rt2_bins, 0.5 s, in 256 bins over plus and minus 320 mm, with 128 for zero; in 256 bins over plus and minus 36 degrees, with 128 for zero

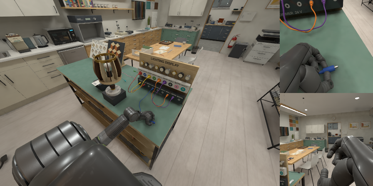R 290 -414 472, 51 71 -48, 78 -14 62, 15, tips 17 26 106, 17 68 108, 7 44 74, -10 40 66, -22 39 60. L 410 200 -4, 8 -49 -87, -99 -16 0, 0, tips 18 -35 106, 19 -56 108, 7 -44 65, -10 -40 59, -21 -40 53. Base. Head 37 41. Camera 57 49 613, 60 46 -66, 60 -80 0

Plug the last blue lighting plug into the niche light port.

0 128 128 128 128 128 128 215 128 128 128 128 128 128 128 128 128 128 128 128 128 128 128 138 141 151 132 132 178 255 127 132 131 127 125 131 128 128 127 128 128 127 128 127 127 128 128 128 128 128
